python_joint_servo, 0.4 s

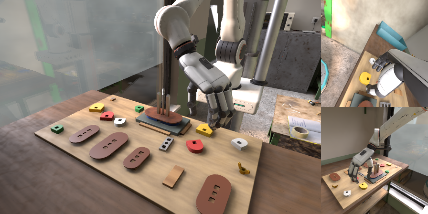R joints 10 13 110 20 76 -133, 537 51 80, 0 -1 -100, 16 99 -1, 65, tips 21 23 176, 30 110 178, 5 110 178, -18 110 173, -39 113 155. Torso joints 459. Base. Camera 1054 184 380, -77 -44 -47, -51 86 1
arm.servo_j([0.173, 0.227, 1.924, 0.355, 1.322, -2.324])
arm.gripper.move(0.065)
arm.move_thumb(0.021, 0.023, 0.176)
arm.move_index(0.030, 0.110, 0.178)
arm.move_middle(0.005, 0.110, 0.178)
arm.move_ring(-0.018, 0.110, 0.173)
arm.move_little(-0.039, 0.113, 0.155)
torso.move(0.459)
base.move(0.000, 0.000, 0.000)

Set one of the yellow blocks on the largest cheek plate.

arm.servo_j([0.166, 0.273, 1.927, 0.372, 1.309, -2.382])
